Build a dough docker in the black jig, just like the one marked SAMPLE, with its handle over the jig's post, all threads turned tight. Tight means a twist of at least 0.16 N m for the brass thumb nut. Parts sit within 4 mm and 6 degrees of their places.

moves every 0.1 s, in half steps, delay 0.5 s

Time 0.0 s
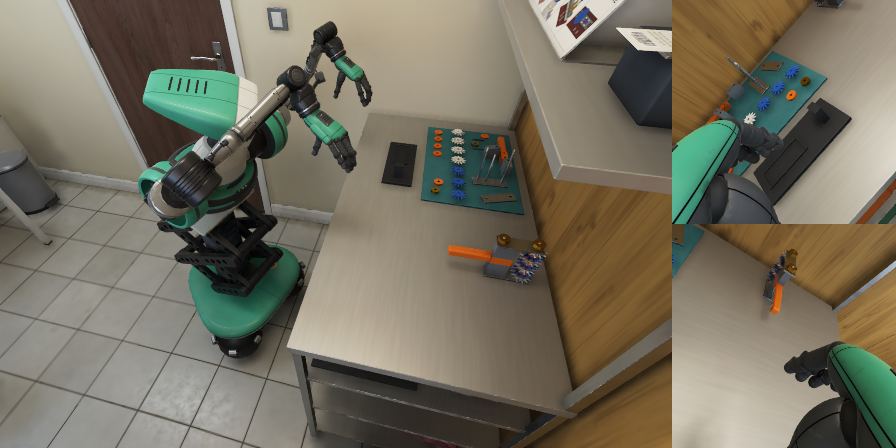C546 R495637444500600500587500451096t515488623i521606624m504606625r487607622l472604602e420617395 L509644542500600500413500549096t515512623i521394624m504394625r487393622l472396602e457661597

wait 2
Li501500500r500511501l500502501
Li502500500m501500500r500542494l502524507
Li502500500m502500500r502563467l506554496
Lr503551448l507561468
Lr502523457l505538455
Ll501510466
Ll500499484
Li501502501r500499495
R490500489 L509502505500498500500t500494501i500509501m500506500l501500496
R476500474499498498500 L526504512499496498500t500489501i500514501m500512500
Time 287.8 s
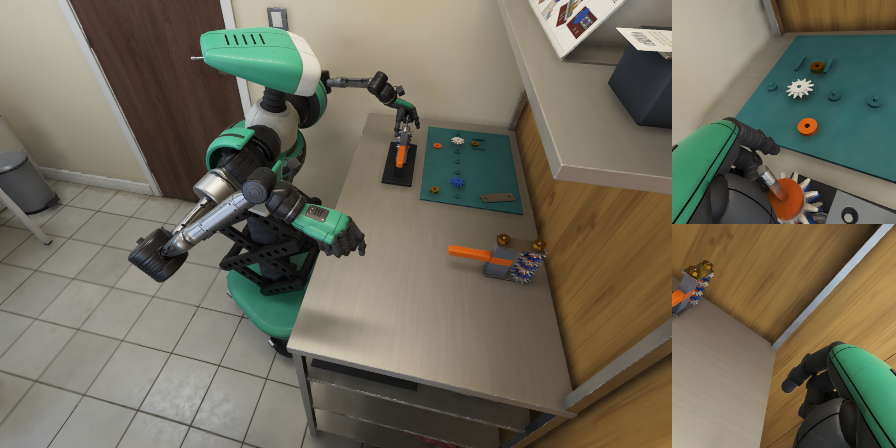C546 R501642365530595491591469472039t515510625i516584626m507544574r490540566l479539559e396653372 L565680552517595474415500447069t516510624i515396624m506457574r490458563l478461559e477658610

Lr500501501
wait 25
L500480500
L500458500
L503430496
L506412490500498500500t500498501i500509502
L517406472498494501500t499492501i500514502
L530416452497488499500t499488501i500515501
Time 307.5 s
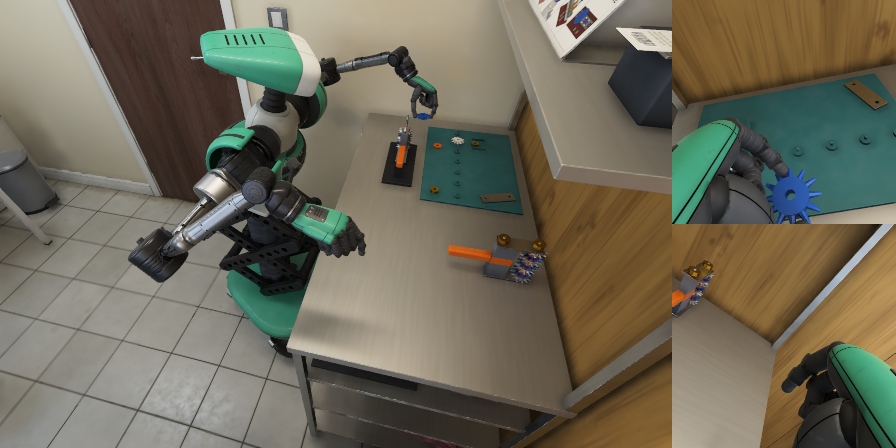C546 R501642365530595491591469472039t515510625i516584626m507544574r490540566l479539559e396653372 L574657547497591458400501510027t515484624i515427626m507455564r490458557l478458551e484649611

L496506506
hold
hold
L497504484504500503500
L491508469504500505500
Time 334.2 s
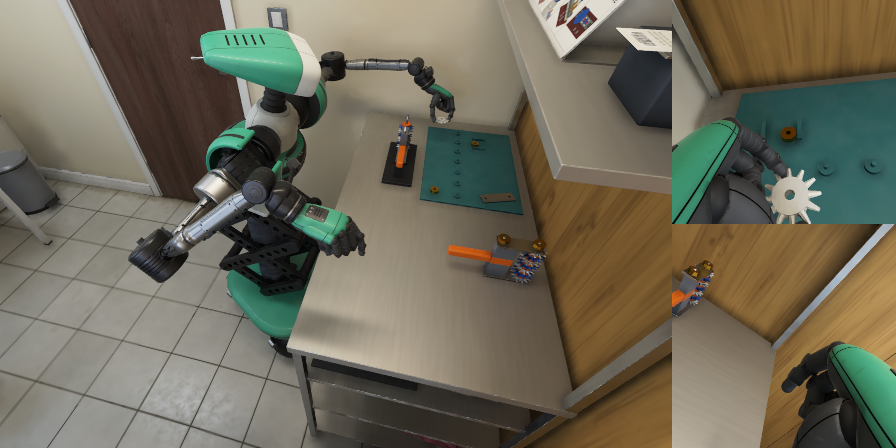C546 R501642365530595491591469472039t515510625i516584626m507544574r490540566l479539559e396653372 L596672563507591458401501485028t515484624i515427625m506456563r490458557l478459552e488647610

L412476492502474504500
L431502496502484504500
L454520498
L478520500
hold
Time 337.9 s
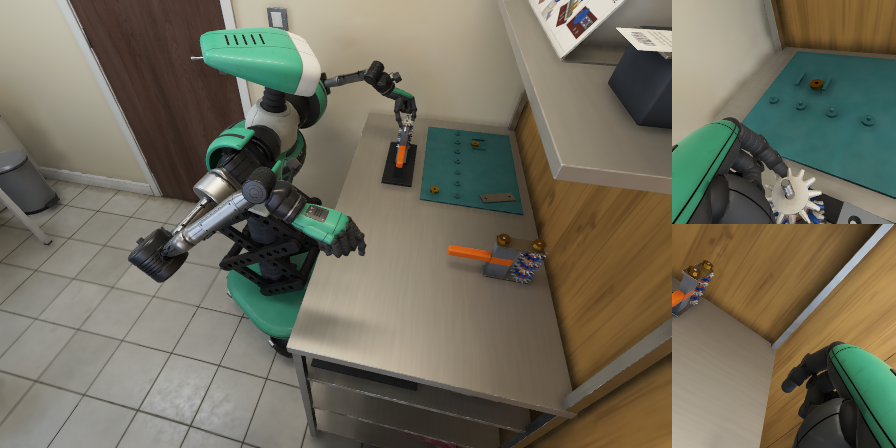C546 R501642365530595491591469472039t515510625i516584626m507544574r490540566l479539559e396653372 L564670552521592467415500447030t515485625i515425626m506456564r490458557l478458552e475661610

Li500497499r500500502
Ll501500502
hold
Ll501500502
Ll500500501
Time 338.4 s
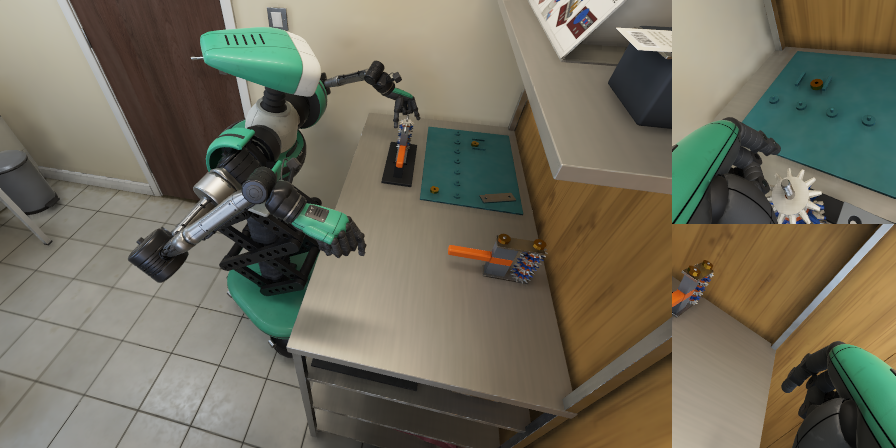C546 R501642365530595491591469472039t515510625i516584626m507544574r490540566l479539559e396653372 L564670552520592467415500447068t516510623i515397625m506456574r490460564l478461556e475661610

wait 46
L500482500
L500464500t500492502i500503501
L502442499500498500500t500486501i500508501
L505430497500494500500t500485500i500512501
L513426496500486500500t500488495i500510500
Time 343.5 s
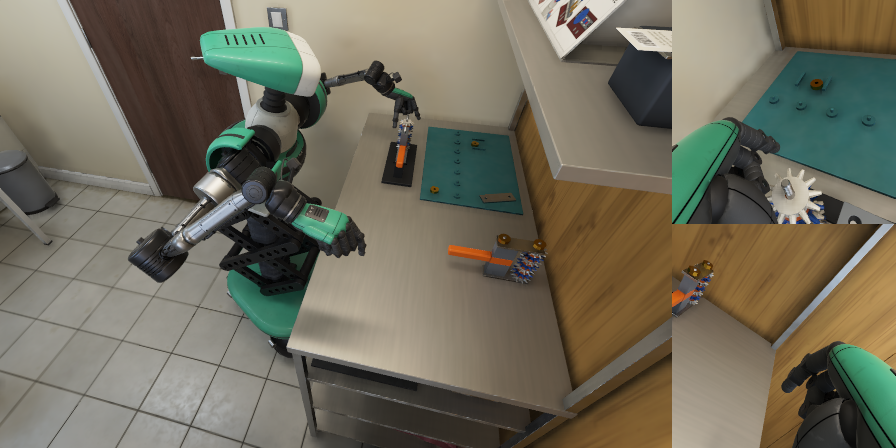C546 R501642365530595491591469472039t515510625i516584626m507544574r490540566l479539559e396653372 L564670552520592467415500447072t515513623i515395624m506456574r490460566l478461559e475661610

L519434493500478500500t500490489i500506498
L520450495500478500500t501489484i500507490
L515466495500482500500t500495491i501511483
L508484498t499497495i500508487
L502494499t500495497i500500503m500500499r500500499l500500499
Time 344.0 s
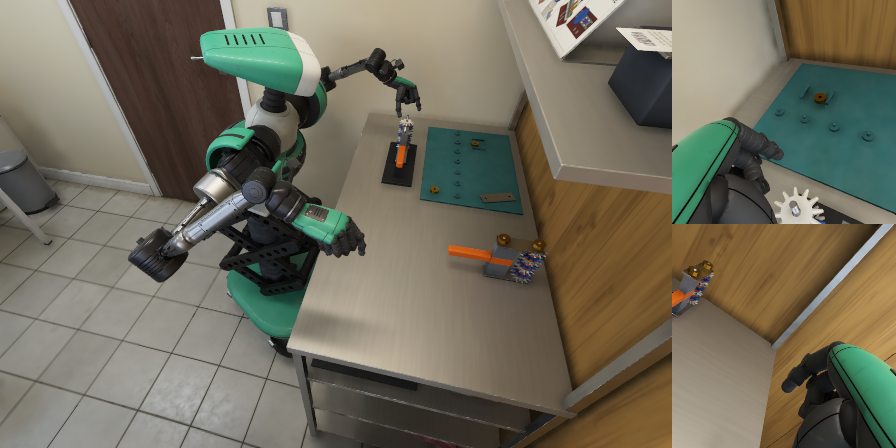C546 R501642365530595491591469472039t515510625i516584626m507544574r490540566l479539559e396653372 L565656552522592468418500443048t515496623i515409626m506456574r490460566l478461559e483652610

Lt500498497i499499500m500501500r500500499l501500500
Lt500500501i500502498
L500500500t500499501i501506493m500500498r500500498l500500499
R500498500 L500498500t500501499i501501495m500499500r500500501l500500501
R498496501 Lt500498498i500499501r500500501l500500501
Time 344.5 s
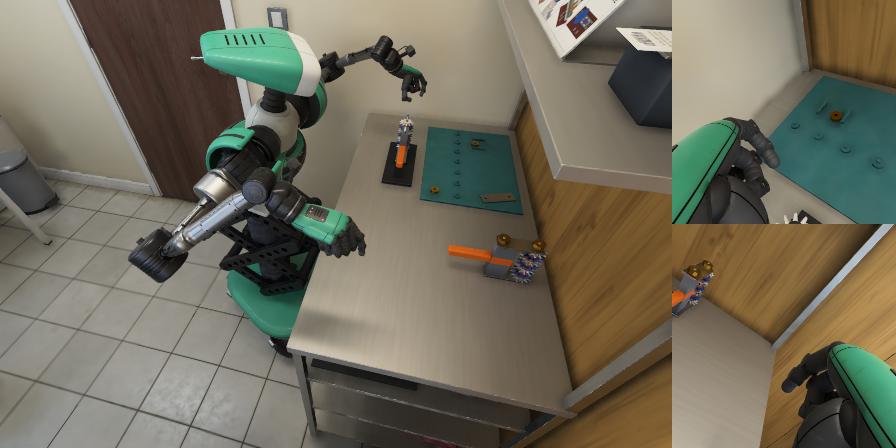C546 R501642365530595491591469472039t515510625i516584626m507544574r490540566l479539559e396653372 L568648551526592471426500433032t516485609i515420613m506456574r490460566l478461559e489642610

Re511512495 Lt500496498i500501501m500500498r500499498l500500498e508510498
Re520524490 L498498501t500501500i500499499m500500501r500499500l501500500e513520496
Re525530488 Lr500500501l500500501e519528493
Re526528485 Le519526493
R500498500e528528484 L500498500e521526492
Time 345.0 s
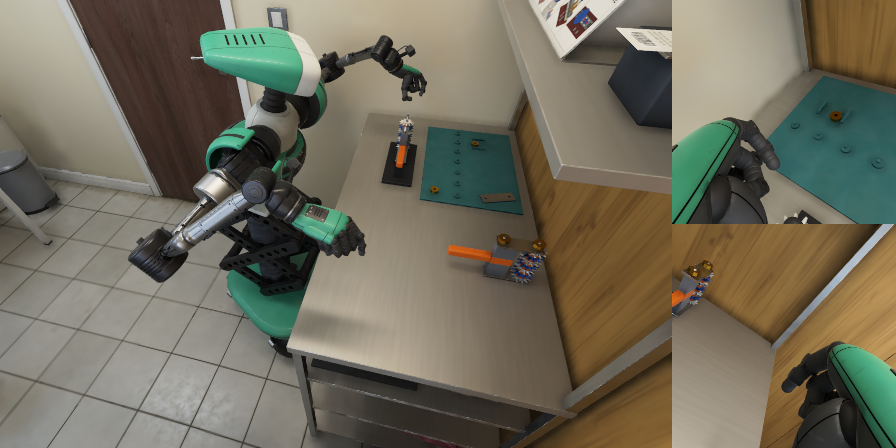C546 R501641365530595491591469472039t515510625i516584626m507544574r490540566l479539559e396653372 L568648551526592471426500433029t516484607i516422609m506456574r490460566l479461559e489642610

Re527528487 L498500501e519526493
R500500500e522522490 L500500500e515520495
Re514514493 L500500500e510512497
Le505504497
hold
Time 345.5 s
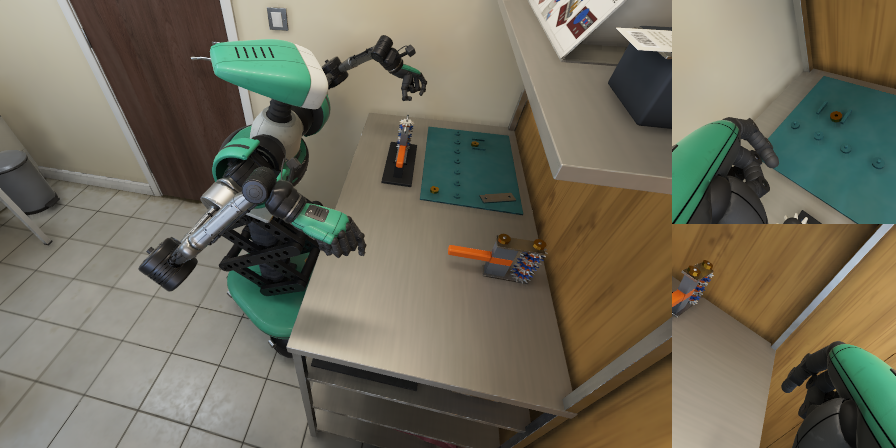C546 R501641365530595491591469472039t515510625i516584626m507544574r490540566l479539559e402660369 L568648551526592471426500433031t516484607i516421608m506456575r490460566l478461560e494648608

hold
hold
hold
B500499499
B500492493
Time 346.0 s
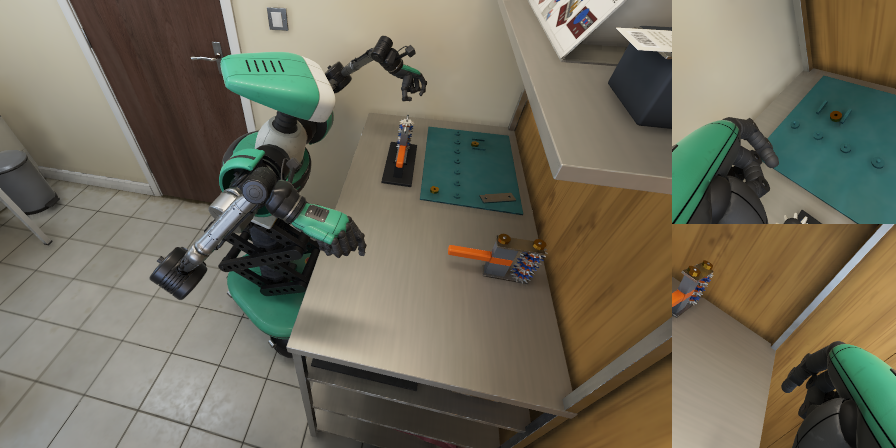C546 R501641365530595491591469472039t515510625i516584626m507544574r490540566l479539559e406663368 L568648551526592471426500433031t516485607i516421608m506456575r490460566l478461560e496651607

B499479482
B497465470
B496455461
B496451457
B496452459
B496460465
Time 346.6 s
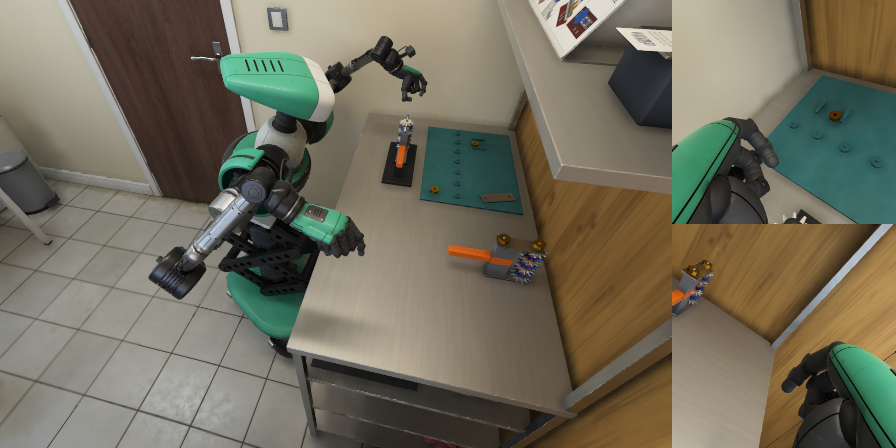C546 R499641363530595491591469471039t515510625i516584626m507544574r490540566l479539559e402663365 L569649548526592470425500434031t516485607i516421608m506456575r490460566l478461560e497651603

B497472475
B499486486
R504496509 B501490491
L506504508 B503481483
B505465469
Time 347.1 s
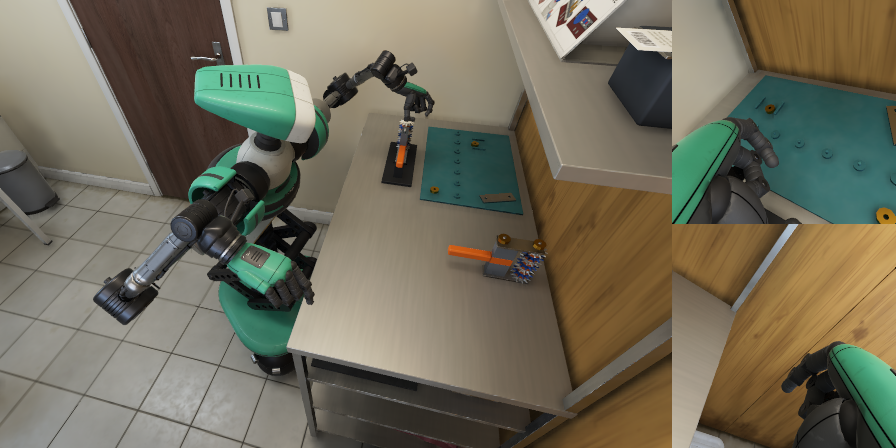C546 R470642332528595487586469459039t515510625i516584626m507544574r490540566l479539559e374663349 L565648505522592468416500445031t516485607i516421608m506456575r490460566l478461560e502651570

B506452459
B506447455
B505449457
B504459464
B502475477
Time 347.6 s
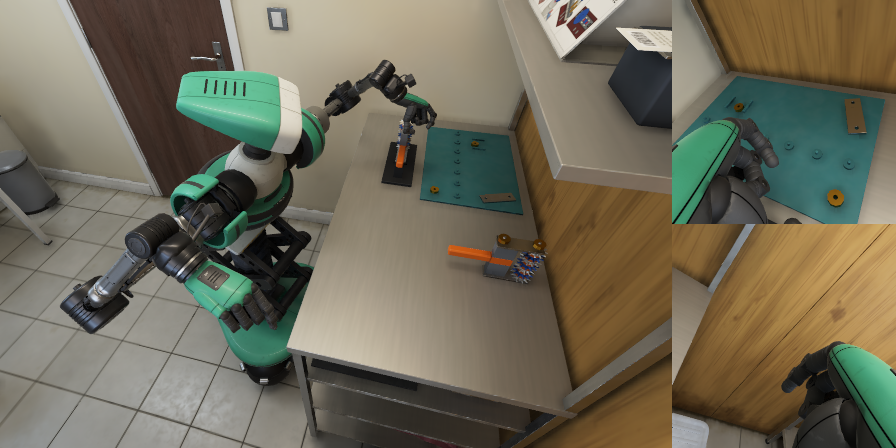C546 R458640323527595484583469453039t515510625i516584626m507544574r490540566l479539559e362663342 L564649489519592465413499451031t516485607i516421608m506456575r490460566l478461560e505651555

B501491491
hold
hold
hold
hold
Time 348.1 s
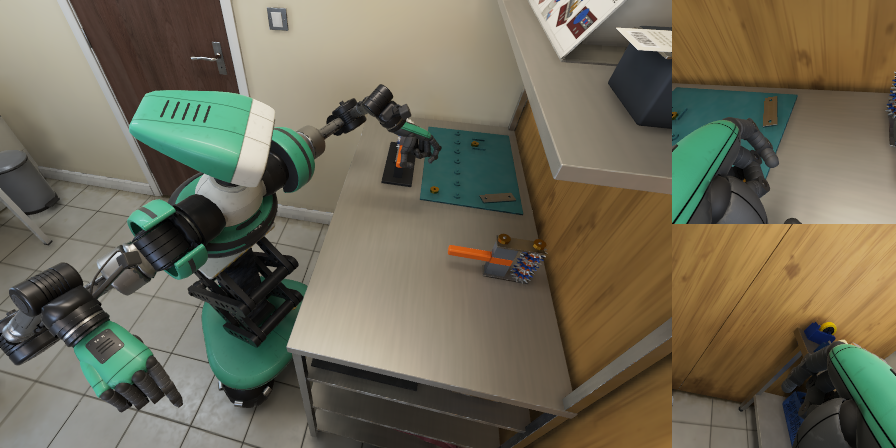C546 R425642293525595482575469441039t515510625i516584626m507544574r490540566l479539559e336663330 L554648442515592464407501464031t516485607i516421608m506456575r490460566l478461560e507651521

hold
hold
hold
hold
hold
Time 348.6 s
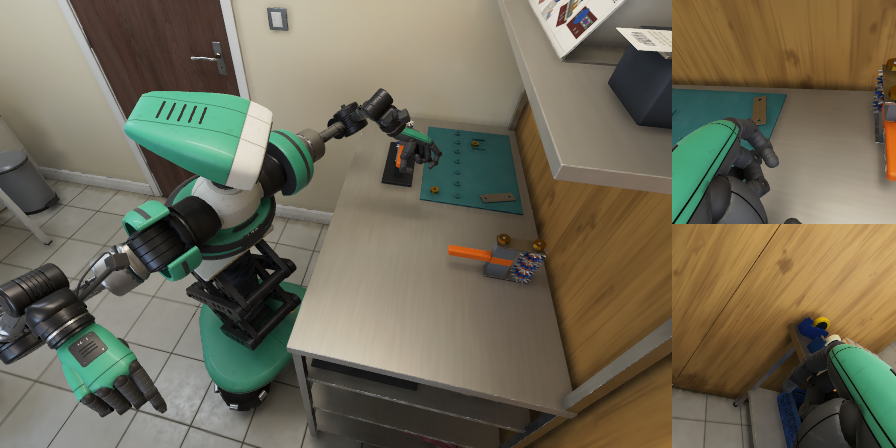C546 R425641293525595481575469441039t515510625i516584626m507544574r490540566l479539559e336663330 L555648442514592463406500465031t516485607i516421608m506456575r490460566l478461560e508651521

L512506506500494500500
L526514512500486500500
L541526520500476500500
L553532528500468500500
L562538532500464500500
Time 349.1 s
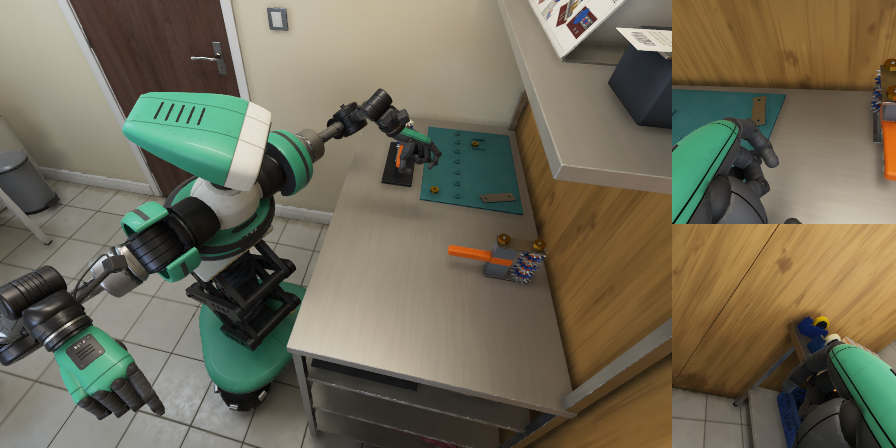C546 R424642293525595481575469441039t515510625i516584626m507544574r490540566l479539559e336663330 L555648442514592463406500465031t516485607i516421608m506456575r490460566l478461560e507651521

L566540530500464500500
L566540530500462500500
L567540532500462500500
L567540532499462498500
L567540532499462498500
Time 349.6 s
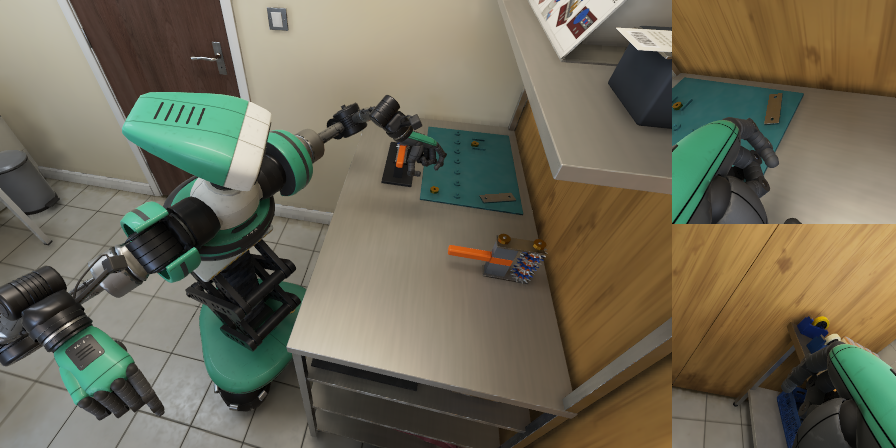C546 R424642293525595481575469441039t515510625i516584626m507544574r490540566l479539559e336663330 L564654447521592467415500448031t516485607i516421608m506456575r490460566l478461560e508652520

L566538530500462500500
L566538530500462500500
L566540530500462500500
L568540529499462498500
L568540529500462500500e527474456
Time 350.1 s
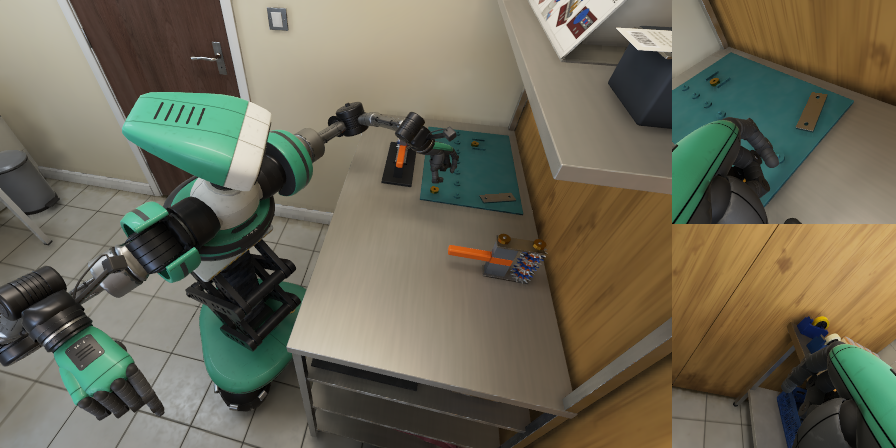C546 R424642293525595481575469441039t515510625i516584626m507544574r490540566l479539559e336663330 L582665455531592475437500423031t516485607i516421608m506456575r490460566l478461560e510648518

L568540529500462500500
L566542530500462500500
L567538532501462497500
L566538530502464499500
L562536528500468500500
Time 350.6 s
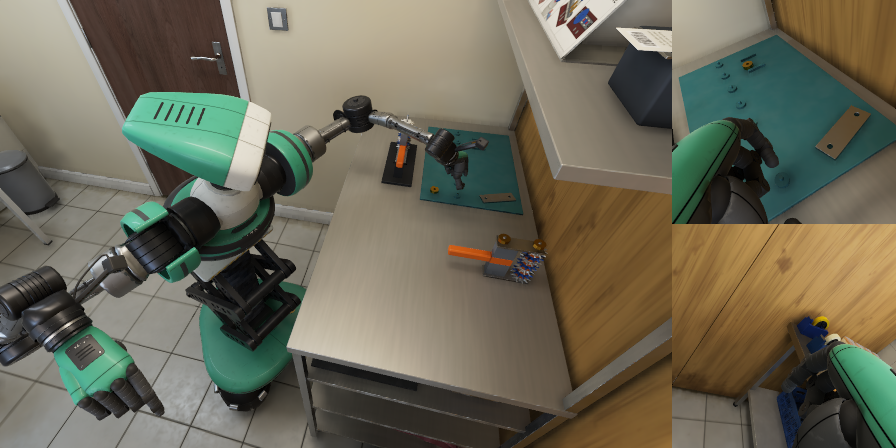C546 R424642293525595481575469441039t515510625i516584626m507544574r490540566l479539559e336663330 L600675464538592487467500406031t516485607i516421608m506456575r490460566l478461560e517639508

L548530521500474500500
L534520515500480500500
L517508507
L506502504
L500500500499500498500
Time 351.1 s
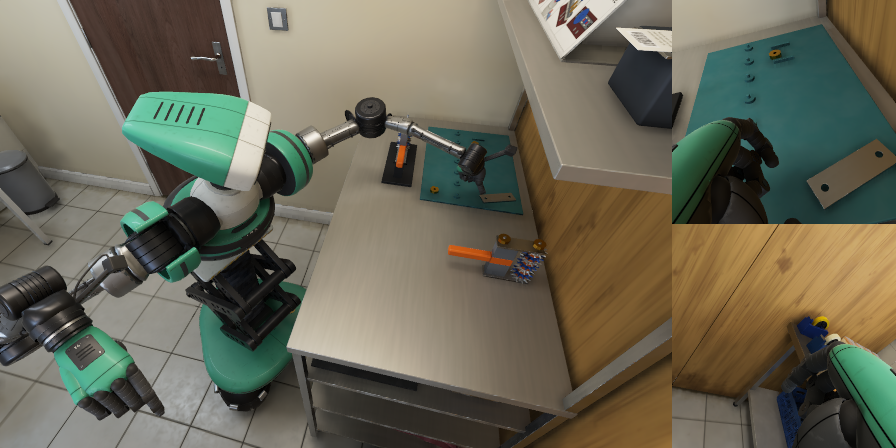C546 R424642293525595481575469441039t515510625i516584626m507544574r490540566l479539559e336663330 L618686473540592500499501400031t516485607i516421608m506456575r490460566l478461560e526637489

L498500501
hold
hold
L506514499
L513528500
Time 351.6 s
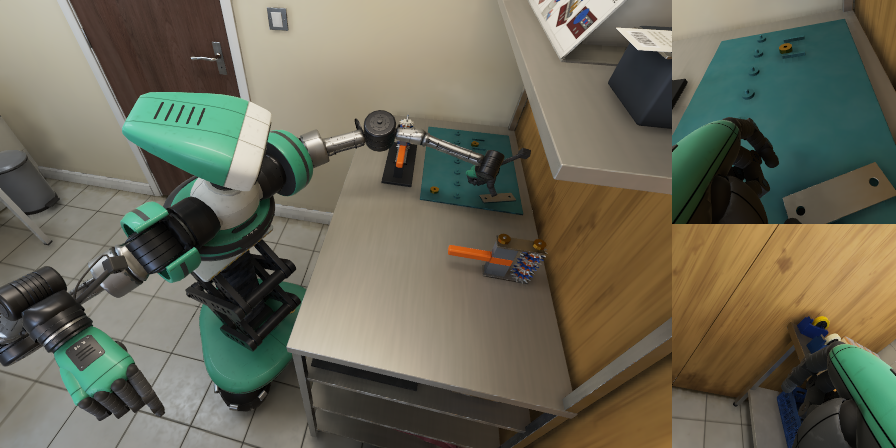C546 R424642293525595481575469441039t515510625i516584626m507544574r490540566l479539559e336663330 L624689476540591505511500401031t516485607i516421608m506456575r490460566l478461560e529639481

L515536499500502500500
L513534498
L506532499
L502528499
L500526500
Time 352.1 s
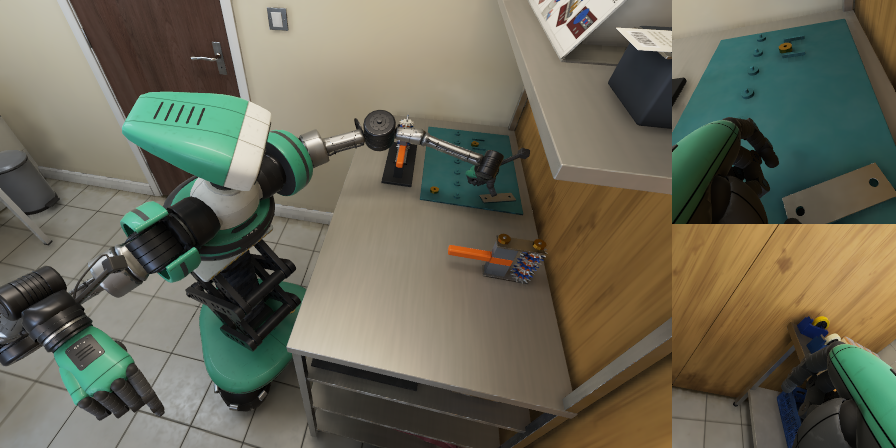C546 R424642293525595481575469441039t515510625i516584626m507544574r490540566l479539559e336663330 L625691476541591505511500401031t516485607i516421608m506456575r490460566l478461560e529640480

L501524502
L501516502
hold
hold
Lt500498499i500503500
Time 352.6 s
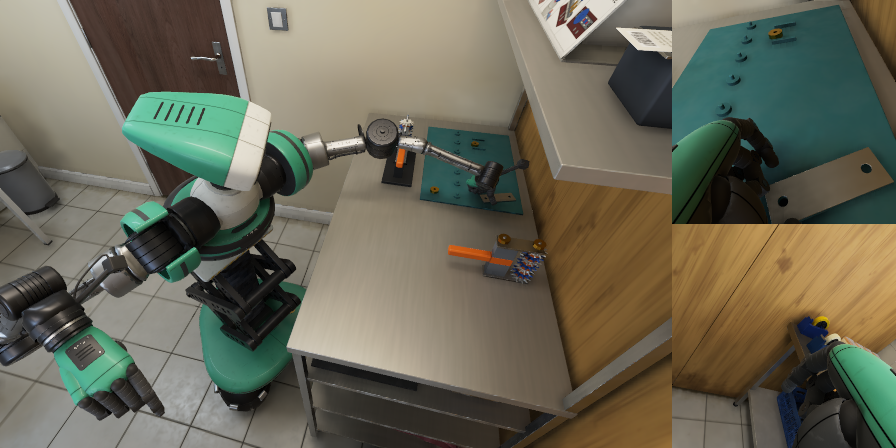C546 R424642293525595481575469441039t515510625i516584626m507544574r490540566l479539559e336663330 L627700476541591504510500400031t516485607i516421608m506456575r490460566l478461560e530644477

Lt500496499i500505500
hold
Lt501495500i501505500
Li501505500
Li501505500
Lt500502500i500501500
